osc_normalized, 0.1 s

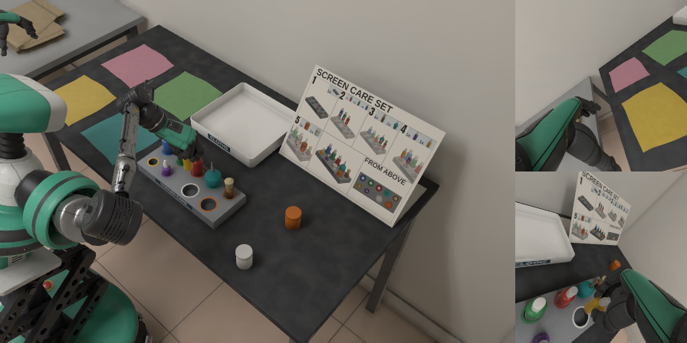R 430 -342 159, 0 -3 -100, 49 -87 2, 17, tips 15 29 124, 23 61 125, 6 62 125, -10 43 56, -22 42 51. L 469 382 215, 0 0 -100, -100 0 0, 96, tips 15 12 123, 21 -106 124, 4 -106 125, -13 -107 122, -28 -104 102. Base. Camera -216 -1005 1124, 55 37 -75, 56 -83 1

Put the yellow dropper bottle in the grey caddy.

[0.001, 0.136, 0.000, 0.000, 0.000, 0.000, 0.95, 0.000, 0.000, 0.000, 0.000, 0.000, 0.000, 0.000, 0.000, 0.000, 0.000, 0.000, 0.000, 0.000, 0.000, 0.000, 0.000, 0.000, 0.000, 0.000, 0.000, 0.000, -1.00, 0.000, 0.000, 0.000, 0.000, 0.000, 0.000, 0.000, 0.000, 0.000, 0.000, 0.000, 0.000, 0.000, 0.000, 0.000, 0.000, 0.000, 0.000]
